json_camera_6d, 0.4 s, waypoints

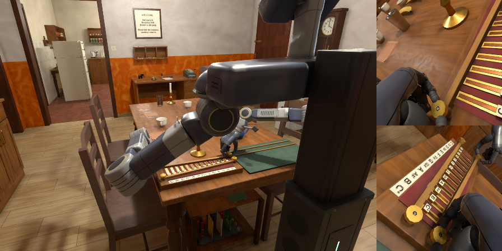R 218 161 1146, 1 93 36, -90 17 -40, 13, tips 17 26 106, 18 63 108, 7 44 74, -10 40 65, -21 39 59. L -147 203 1052, 2 93 36, -30 35 -89, 11, tips 17 -28 106, 18 -64 107, 6 -43 73, -10 -40 65, -22 -39 59. Base. Camera 1375, -1 -93 -36
{"right": {"position": [0.218, 0.161, 1.146], "rotation": [0.433, 0.320, -0.842, -0.901, 0.167, -0.400], "gripper": 0.013, "thumb": [0.017, 0.026, 0.106], "index": [0.018, 0.063, 0.108], "middle": [0.007, 0.044, 0.074], "ring": [-0.010, 0.040, 0.065], "little": [-0.021, 0.039, 0.059]}, "left": {"position": [-0.147, 0.203, 1.052], "rotation": [0.953, 0.093, -0.290, -0.304, 0.349, -0.887], "gripper": 0.011, "thumb": [0.017, -0.028, 0.106], "index": [0.018, -0.064, 0.107], "middle": [0.006, -0.043, 0.073], "ring": [-0.010, -0.040, 0.065], "little": [-0.022, -0.039, 0.059]}, "base": [0.000, 0.000, 0.000]}

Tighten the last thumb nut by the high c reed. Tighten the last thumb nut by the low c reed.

{"right": {"position": [0.218, 0.161, 1.146], "rotation": [0.337, 0.336, -0.880, -0.942, 0.134, -0.309], "gripper": 0.000, "thumb": [0.019, 0.044, 0.099], "index": [0.022, 0.046, 0.099], "middle": [0.007, 0.044, 0.068], "ring": [-0.010, 0.040, 0.060], "little": [-0.020, 0.040, 0.055]}, "left": {"position": [-0.147, 0.203, 1.051], "rotation": [0.915, 0.129, -0.382, -0.402, 0.336, -0.852], "gripper": 0.000, "thumb": [0.019, -0.044, 0.099], "index": [0.021, -0.047, 0.098], "middle": [0.007, -0.043, 0.069], "ring": [-0.010, -0.040, 0.061], "little": [-0.021, -0.040, 0.055]}, "base": [0.000, 0.000, 0.000]}
